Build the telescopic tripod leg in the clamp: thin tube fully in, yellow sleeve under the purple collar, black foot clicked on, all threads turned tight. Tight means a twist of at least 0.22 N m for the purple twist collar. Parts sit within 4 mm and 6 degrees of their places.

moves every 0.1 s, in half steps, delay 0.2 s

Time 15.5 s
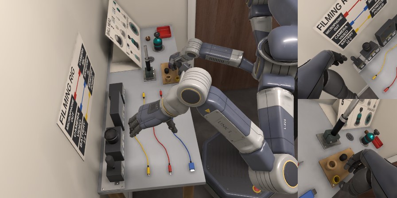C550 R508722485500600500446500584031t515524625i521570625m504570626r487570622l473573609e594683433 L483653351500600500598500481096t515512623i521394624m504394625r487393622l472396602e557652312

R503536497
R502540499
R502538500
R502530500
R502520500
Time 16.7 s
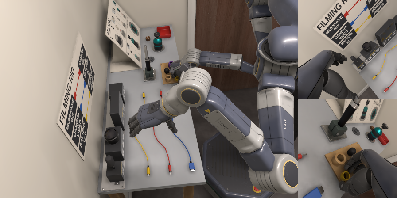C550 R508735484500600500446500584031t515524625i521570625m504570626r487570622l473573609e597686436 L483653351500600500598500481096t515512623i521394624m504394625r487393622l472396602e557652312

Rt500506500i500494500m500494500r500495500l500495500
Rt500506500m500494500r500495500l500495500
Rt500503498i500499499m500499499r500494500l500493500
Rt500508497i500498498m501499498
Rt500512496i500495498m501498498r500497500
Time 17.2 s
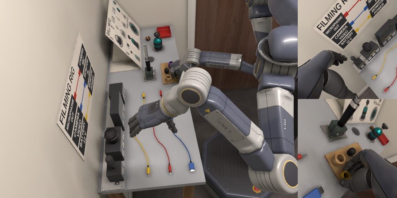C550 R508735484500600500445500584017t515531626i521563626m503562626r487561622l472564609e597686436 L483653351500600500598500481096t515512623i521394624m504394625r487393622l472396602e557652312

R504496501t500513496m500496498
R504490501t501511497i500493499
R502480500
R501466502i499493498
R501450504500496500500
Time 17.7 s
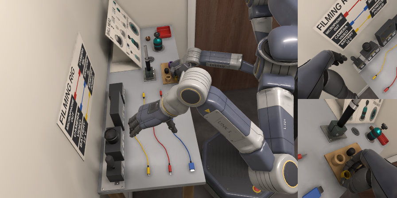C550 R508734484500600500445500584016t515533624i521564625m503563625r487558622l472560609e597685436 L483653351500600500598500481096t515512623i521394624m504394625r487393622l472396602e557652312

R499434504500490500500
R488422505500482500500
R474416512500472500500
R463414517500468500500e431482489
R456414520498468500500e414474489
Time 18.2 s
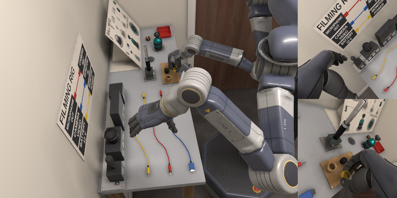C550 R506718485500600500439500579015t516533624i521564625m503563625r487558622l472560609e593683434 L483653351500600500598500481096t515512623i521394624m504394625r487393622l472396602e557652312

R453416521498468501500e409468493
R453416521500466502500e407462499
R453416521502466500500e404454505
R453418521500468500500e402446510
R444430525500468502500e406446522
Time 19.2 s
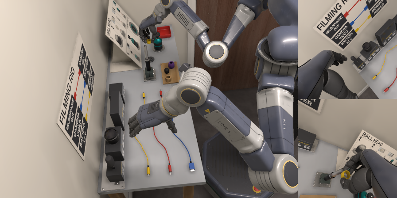C550 R474679497500600500403500525015t516533624i521564625m503563625r487558622l472560609e545662439 L483653351500600500598500481096t515512623i521394624m504394625r487393622l472396602e557652312

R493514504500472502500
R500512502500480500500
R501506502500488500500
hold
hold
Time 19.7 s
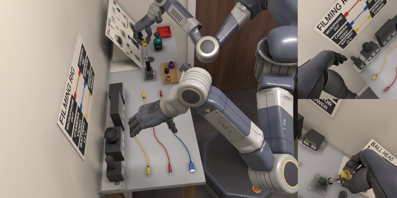C550 R470682499500600500400500500015t516533624i521564625m503563625r487558622l472560609e538661447 L483653351500600500598500481096t515512623i521394624m504394625r487393622l472396602e557652312

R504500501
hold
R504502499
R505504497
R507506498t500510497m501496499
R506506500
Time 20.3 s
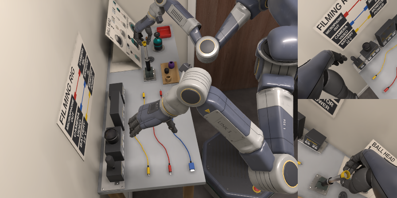C550 R470683499500600500400500499015t516533624i521564625m503563625r487558622l472560609e538661447 L483653351500600500598500481096t515512623i521394624m504394625r487393622l472396602e557652312

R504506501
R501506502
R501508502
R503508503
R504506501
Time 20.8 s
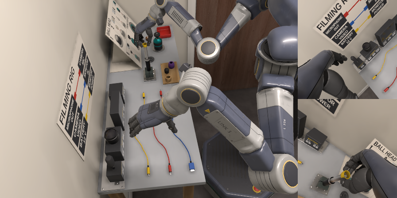C550 R470685499500600500400500499016t515533624i521564625m504563626r487558622l472560609e539662447 L483653351500600500598500481096t515512623i521394624m504394625r487393622l472396602e557652312

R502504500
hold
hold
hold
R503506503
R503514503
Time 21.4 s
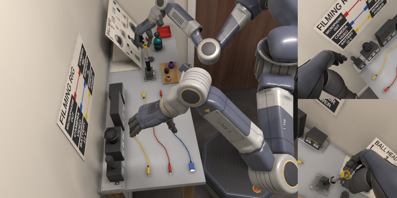C550 R470686499500600500400500499016t515533624i521564625m504563626r487558622l472560609e540663447 L483653351500600500598500481096t515512623i521394624m504394625r487393622l472396602e557652312

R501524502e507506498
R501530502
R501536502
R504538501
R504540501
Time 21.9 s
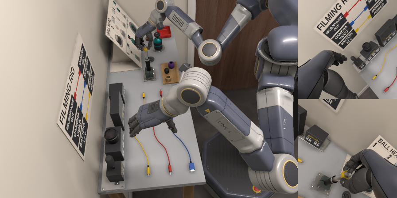C550 R470691499500600500400500499016t515533624i521564625m504563626r487558622l472560609e541665447 L483653351500600500598500481096t515512623i521394624m504394625r487393622l472396602e557652312

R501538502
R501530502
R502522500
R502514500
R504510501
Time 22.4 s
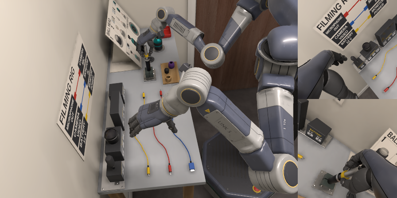C550 R470701499500600500400500499016t515533624i521564625m504563626r487558622l472560609e545671447 L483653351500600500598500481096t515512623i521394624m504394625r487393622l472396602e557652312

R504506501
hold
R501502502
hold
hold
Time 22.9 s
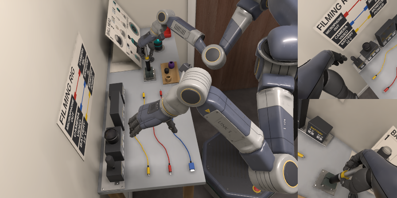C550 R470704499500600500400500499016t515533624i521564625m504563625r487558622l472560609e546672448 L483653351500600500598500481096t515512623i521394624m504394625r487393622l472396602e557652312

R502500500t500508498i500495499m500497499e497494495
R502498500t500503500i500498500m500499500
R503496503t500499500i500501500m500501500r500501500l500501500
R503492503t500498500i500502500m500502500r500503500l500503500
R503482503500496500500t500497500i500503500m500504500r500504500l500504500
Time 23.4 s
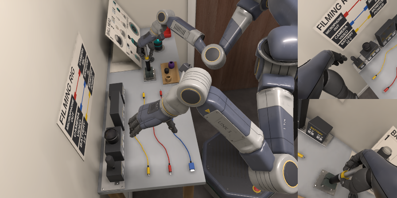C550 R470704499500600500400500499016t515532625i521564626m504563626r487558622l472560609e546671447 L483653351500600500598500481096t515512623i521394624m504394625r487393622l472396602e557652312

R502470500500492500500t500496500i500504500m500504500r500505500l500505500
R502454500500490502500t500489500i500510500m500509500r500513500l500511500
R501440502500486502500i500507500r500513500l500511500
R503422503500484500500r500510500l500510500e465458510
R507412504500484498500e462452511
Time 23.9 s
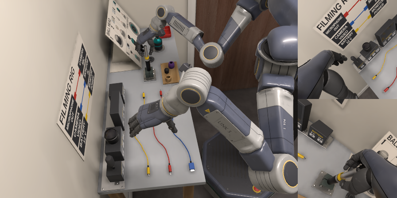C550 R470698499500600500400500494028t515526625i521570626m504569626r487565622l472567609e543669448 L483653351500600500598500481096t515512623i521394624m504394625r487393622l472396602e557652312

R530428514500484500500e469464515
R555456526498486500500
R572492535498486500500
R577526538500484500500
R570556532500484500500
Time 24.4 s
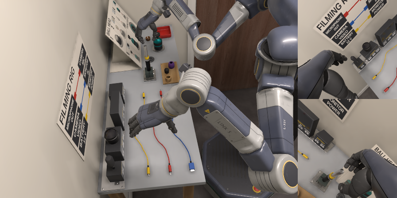C550 R476679501500600500402500479040t515519625i521574626m504574626r487575622l472576609e535660451 L483653351500600500598500481096t515512623i521394624m504394625r487393622l472396602e557652312

R558574525498484500500e519540515
R547582520498484500500e524540512
R541586519500484498500e528544513
R539588518500484498500e530544514
R535586515500484500500e530540514
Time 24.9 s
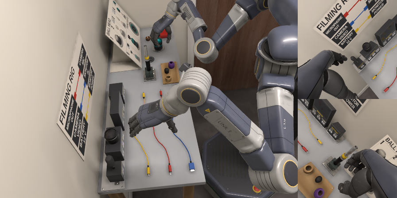C550 R493695509499600500407499464040t515519625i521574626m504574626r487575622l472576609e539670456 L483653351500600500598500481096t515512623i521394624m504394625r487393622l472396602e557652312

R526574511500486500500
R516558508500486500500
R509542504500484500500
R504530501500484500500
R502520500500488500500
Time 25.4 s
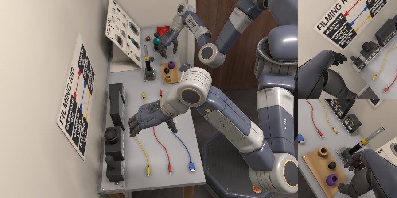C550 R501716512500600500413500451040t515519625i521574626m504574626r487575622l472576609e547680460 L483653351500600500598500481096t515512623i521394624m504394625r487393622l472396602e557652312

R501510502500494502500
R503504503
hold
hold
hold
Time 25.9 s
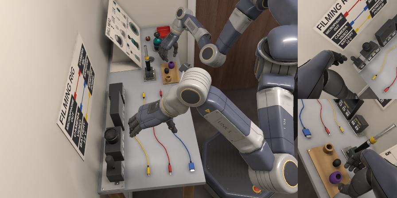C550 R501721513500600500418500443040t515519625i521574626m504574626r487575622l472576609e548683462 L483653351500600500598500481096t515512623i521394624m504394625r487393622l472396602e557652312

R503512497
R503524495
R503534495e509506496
R503540497500498500500e507506496
R502538499
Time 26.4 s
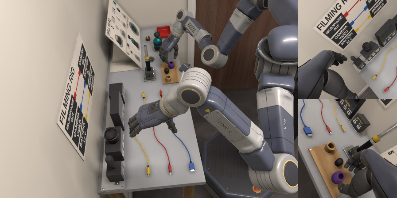C550 R501725512500600500418500443040t515519625i521574626m504574626r487575622l472576609e550684462 L483653351500600500598500481096t515512623i521394624m504394625r487393622l472396602e557652312

R502530500
R503520503
R502510500
R502504500
hold
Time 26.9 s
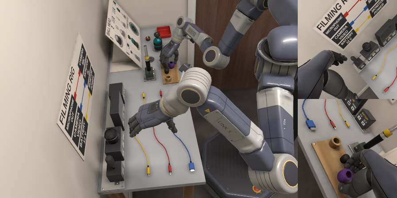C550 R502733511500600500418500442040t515519625i521574626m504574626r487575622l472576609e552686462 L483653351500600500598500481096t515512623i521394624m504394625r487393622l472396602e557652312

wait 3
Rt500506500i500495500m500495500r500495500l500497500
Rt500507500i500494500m500494500l500496500
Ri500494500m500494500r500495500l500496500
Rt500506500i500494500m500494500r500494500l500495500
Rt500502499i500498499m500499499r500493500l500493500
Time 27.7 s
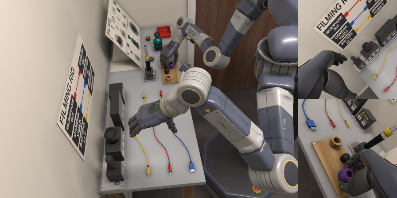C550 R502734511500600500418500443031t515524625i521570626m504569626r487570622l472573609e552686461 L483653351500600500598500481096t515512623i521394624m504394625r487393622l472396602e557652312

Rt500508498i500496499m500498499l500493500
Rt501514496i500494498m500498498
Rt501516496i499492498m500496499
R501498502
R501492502i499491498m501495499r500499500
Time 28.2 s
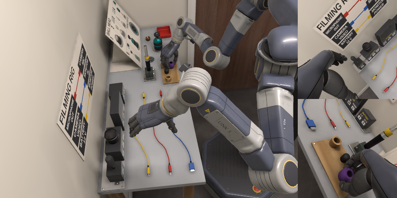C550 R502734511500600500418500443029t515525624i521569626m504568625r487563622l472565609e552686461 L483653351500600500598500481096t515512623i521394624m504394625r487393622l472396602e557652312

R502486500
R502474500
R502462500
R500444500500498500500e479482501
R498430500500494498500e470476505
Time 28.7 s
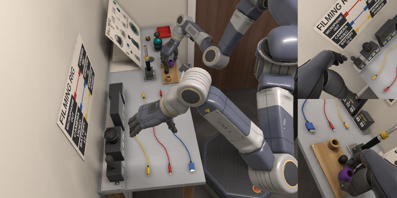C550 R501729511500600500418500443028t515526624i521569626m504569626r487562622l472565609e551685461 L483653351500600500598500481096t515512623i521394624m504394625r487393622l472396602e557652312

R488420497500488500500e462472511
R477414492498484500500e457466516
R469412490498484500500e455460515
R468414490500484500500e449442506
R468416490500484500500e434402485
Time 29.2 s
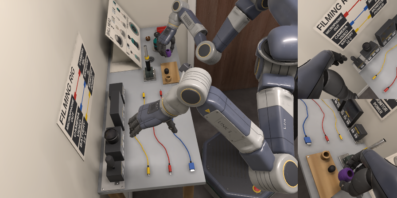C550 R497708510500600500424500435028t515526624i521569626m504569626r487562622l472565609e543679463 L483653351500600500598500481096t515512623i521394624m504394625r487393622l472396602e557652312

R468418488500486500500e434378477
R467420485500484500500e450386485
R461420484500484500500e464398495
R449434483500484500500e474402498
R433456479500484500500e481410503
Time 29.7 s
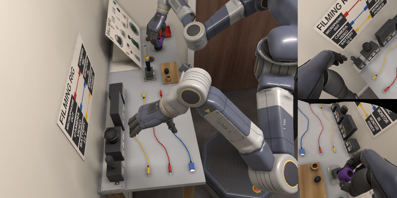C550 R487686506500600500435500424028t515526624i521569626m504569626r487562622l472565609e528653461 L483653351500600500598500481096t515512623i521394624m504394625r487393622l472396602e557652312

R436484478500484500500e487434509
R449504481500484500500e492470515
R468512488500484502500e493494519
R485516494500486502500t502513497m500494498
R496512499500488502500
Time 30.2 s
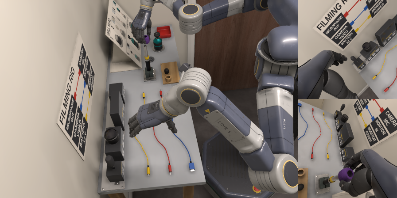C550 R471679500501600500448501415028t515526624i521569626m504569626r487562622l472565609e523633462 L483653351500600500598500481096t515512623i521394624m504394625r487393622l472396602e557652312

R500508500500492502500
R502502500500496500500
R503500503500498500500
hold
hold
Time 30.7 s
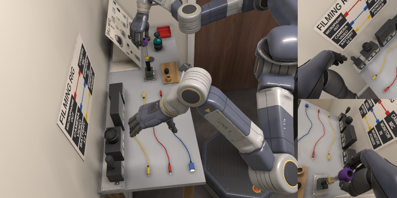C550 R470682499501600500455500411028t516526624i521569626m504568625r487562622l472565609e522634465 L483653351500600500598500481096t515512623i521394624m504394625r487393622l472396602e557652312

R504508501
R504516499
R504522499
R506526501
R503528503
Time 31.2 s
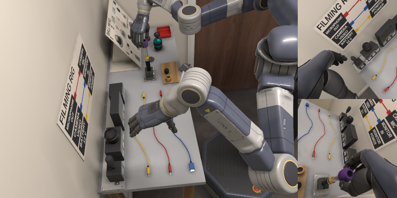C550 R470683499500600500455500411028t516526624i521569626m504568625r487562622l472565609e522635465 L483653351500600500598500481096t515512623i521394624m504394625r487393622l472396602e557652312

R501528502
R504532501
R504538501e501514502
R502542500
R501540502
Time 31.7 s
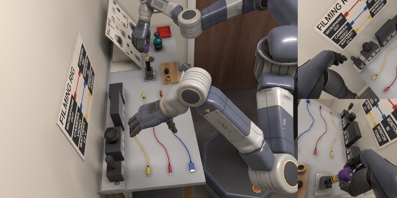C550 R470693499500600500455500411028t516526624i521569626m504568625r487562622l472565609e523640465 L483653351500600500598500481096t515512623i521394624m504394625r487393622l472396602e557652312

R503536503
R504530501
R502522500
R502516500
R502512500
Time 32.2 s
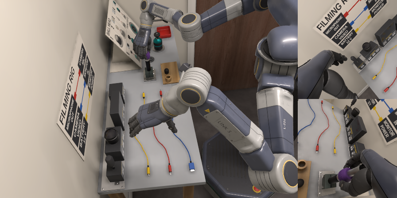C550 R470703499500600500455500411028t516526624i521569626m504568625r487562622l472565609e524645466 L483653351500600500598500481096t515512623i521394624m504394625r487393622l472396602e557652312

R504508501500508500500
R501504502500544500500e509494465
R501502502500584500500
R504502501502602500500e532490413
R503502503502598500500
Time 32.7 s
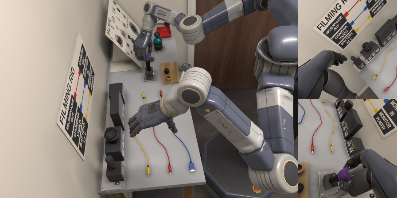C550 R470705499500600500436500423028t516525624i521569625m504568625r487562622l472565609e525646463 L483653351500600500598500481096t515512623i521394624m504394625r487393622l472396602e557652312

R503502503500560500500
R503502503500522500500
hold
hold
Rt500510498i500493499m500497499
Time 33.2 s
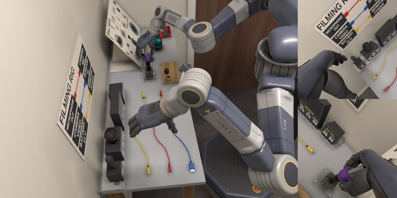C550 R470705499500600500405500470028t515525624i521568625m504568625r487562622l472565609e532644446 L483653351500600500598500481096t515512623i521394624m504394625r487393622l472396602e557652312

R503500497t500503500i500498500m500499500
R507496463t500499500i500501500m500501500r500501500l500501500e518492471
R513494431t501498500i500502500m500502500r500503500l500503500e534490449
R526494447t501497500i500505500m500503500r500504500l500504500e532496456
R538496487t500496500m500504500r500502499l500504500e515500481
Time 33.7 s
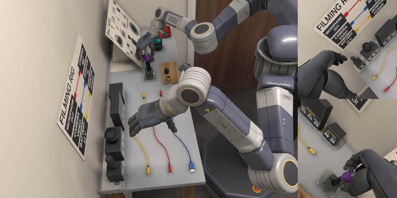C550 R470705494500600500404500470029t515525624i521568626m504569625r487564622l472565609e534644443 L483653352500600500598500481096t515512623i521394624m504394625r487393622l472396602e557652312

R522498536e484502521
R500502572r500499499e462504552
R485502593r500494499l501496500e453504571
R476502585r500489498
R469500548m500495499r500496500
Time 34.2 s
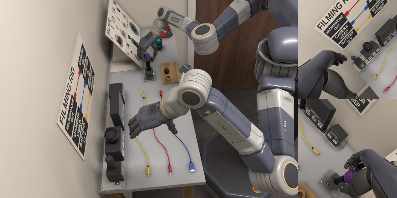C550 R473704497500600500405500469039t515521624i521573626m504578626r487573622l472570610e534643442 L483653350500600500598500482096t515512623i521394624m504394625r487393622l472396602e557652312

R465498501i499496499m500499500r500501500l500501500
R482498458r500508500l500507500
R507498432l500506500e527496449
R524498421r500505500e539494436
R532498423t506506500e545498435
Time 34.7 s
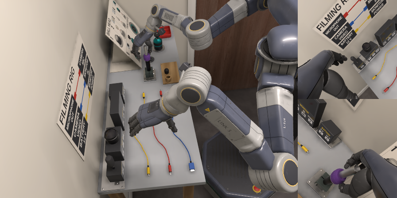C550 R466705501501600500405501470039t511518624i521573625m504573625r487571621l472573610e530644450 L483653352500600500598500481096t515512623i521394624m504394625r487393622l472396602e557652312

R540498463t504506500e531502460
R542500506t501502500e509502490
R521502547e482504524
R498500574e462504552
R482502586t499499500e454502569
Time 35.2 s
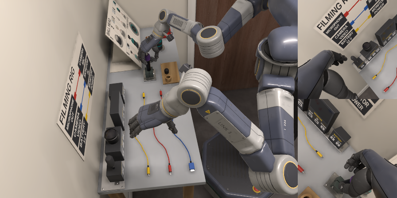C550 R475704489500600500405500470036t516521624i521573625m504573625r487574621l473575610e538643437 L483653351500600500598500481096t515512623i521394624m504394625r487393622l472396602e557652312

R475502582r500494499
R469500550m500494499r500498500
R466500504i500496500m500499499
R482498458r500501500
R505496431m500501500e530498446
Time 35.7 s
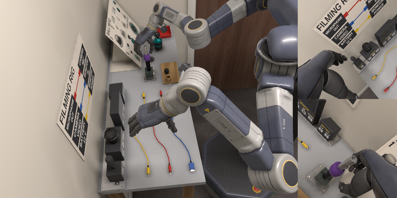C550 R468705506501600499405500470037t515521624i521573625m504572625r487573621l473576610e529644452 L483653352500600500598500481096t515512623i521394624m504394625r487393622l472396602e557652312

R524498421e539496436
R532498423t507506500e542496438
R540498463t505506500e531500460
R542500506t501502500e512502486
R523502547e482504524
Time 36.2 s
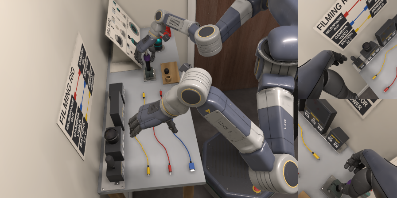C550 R471704488500600500405500470038t515520624i521572625m504573625r487574621l473576610e537643439 L483653351500600500598500481096t515512623i521394624m504394625r487393622l472396602e557652312

R498500574e463504550
R482500586r499496500e454504569
R475502582r500493500e457502572
R467500549m500494499r500498500e474500547
R464500505m500498500e492500516
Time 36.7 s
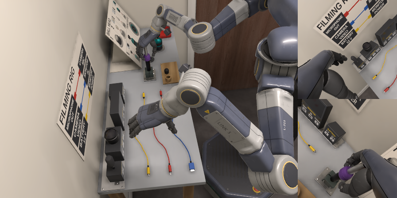C550 R471704502500600499405500469040t515521624i522578626m504575626r487574622l473576610e532644446 L483653351500600500598500481096t515512623i521394624m504394625r487393622l472396602e557652312

R482498458r500501500e512498476
R507496430e530498446
R524496421e541500434
R532498423m500501500e542500440
R540500463t504506500e531500460
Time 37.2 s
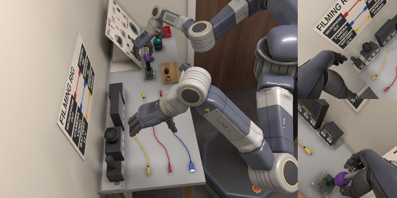C550 R468705497500600500404501470043t510514625i521573625m504572625r488573622l473576610e532644446 L483653352500600500598500481096t515512623i521394624m504394625r487393622l472396602e557652312

R542500506t501501500
R523502547
R496500573
R476500585e451498570
R468502577m500496499r499494499
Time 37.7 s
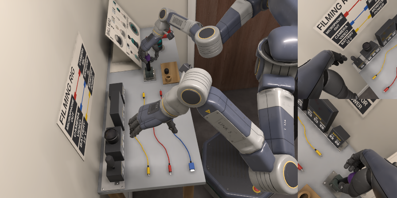C550 R474704493500600500405500469037t516521625i521573625m504574626r488579622l473576610e537645439 L483653351500600500598500481096t515512623i521394624m504394625r487393622l472396602e557652312

R481504526m500495499r500498500
R497504472
R502500466r500501500
hold
R502500500m500501500
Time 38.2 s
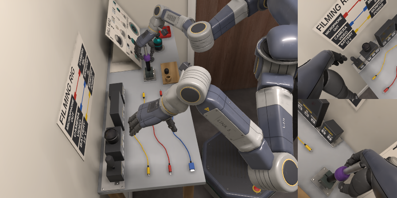C550 R469705500500600500405500470037t516521625i521573625m504572625r488573622l473576610e531645448 L483653352500600500598500481096t515512623i521394624m504394625r487393622l472396602e557652312

hold
hold
hold
R493494486
R487492470
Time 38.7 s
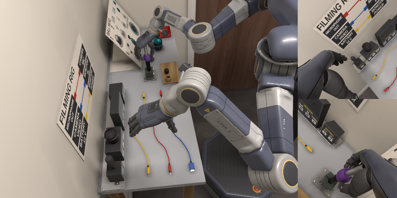C550 R469705500500600500405500470037t516521625i521573625m504573625r487574622l473576610e532645447 L483653351500600500598500481096t515512623i521394624m504394625r487393622l472396602e557652312

R503494449e521490464
R524496438t502506499e536492447
R540498465e531500460
R544498505t500501500e511504488
R524500545e482502524
